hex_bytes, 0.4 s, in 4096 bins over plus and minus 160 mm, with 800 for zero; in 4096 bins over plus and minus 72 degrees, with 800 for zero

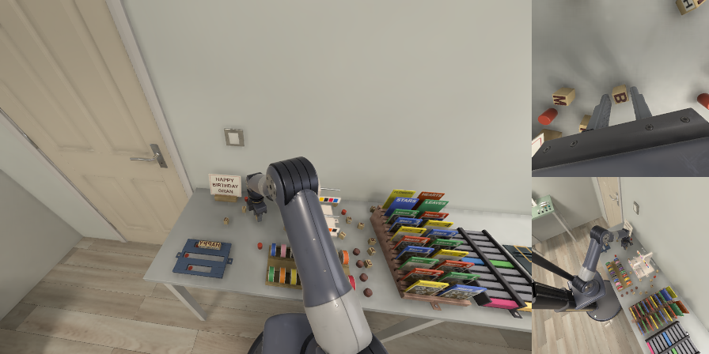R -39 703 530, 0 100 0, 45 0 -89, 35. Base. Camera 730, 0 65 76, 100 0 0

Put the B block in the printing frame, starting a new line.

7F97FC803800800800FFF800800800
